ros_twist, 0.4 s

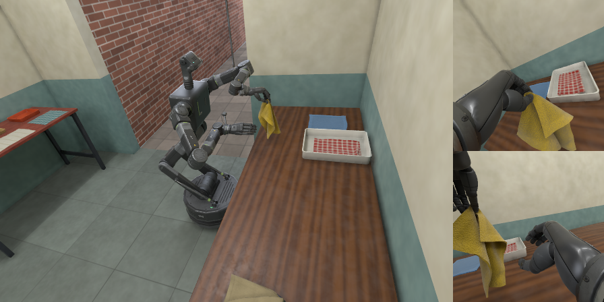R 460 -98 181, 80 45 -39, 60 -56 57, 47, tips 15 16 124, 21 78 125, 4 78 125, -12 79 121, -28 81 109. L 533 19 307, 52 8 -85, -77 -41 -50, 0, tips 17 -50 121, 18 -62 127, 2 -53 125, -13 -49 122, -28 -51 109. Base. Camera 829 -1388 986, -33 74 -58, 94 31 -13

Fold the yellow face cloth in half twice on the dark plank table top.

right_twist: {linear: {x: 0.026, y: 0.025, z: 0.053}, angular: {x: 0.30, y: -0.05, z: -0.14}}
right_gripper: {position: 0.047}
right_thumb: {thumb_x: 0.000, thumb_y: 0.000, thumb_z: 0.000}
right_index: {index_x: 0.000, index_y: 0.000, index_z: 0.000}
right_middle: {middle_x: 0.000, middle_y: 0.000, middle_z: 0.000}
right_ring: {ring_x: 0.000, ring_y: 0.000, ring_z: 0.000}
right_little: {little_x: 0.000, little_y: 0.000, little_z: 0.000}
left_twist: {linear: {x: 0.037, y: -0.008, z: -0.002}, angular: {x: 0.00, y: 0.00, z: 0.26}}
left_gripper: {position: 0.000}
left_thumb: {thumb_x: 0.000, thumb_y: 0.000, thumb_z: 0.000}
left_index: {index_x: 0.000, index_y: 0.000, index_z: 0.000}
left_middle: {middle_x: 0.000, middle_y: 0.000, middle_z: 0.000}
left_ring: {ring_x: 0.000, ring_y: 0.000, ring_z: 0.000}
left_little: {little_x: 0.000, little_y: 0.000, little_z: 0.000}
cmd_vel: {linear: {x: 0.000, y: 0.000}, angular: {z: 0.000}}
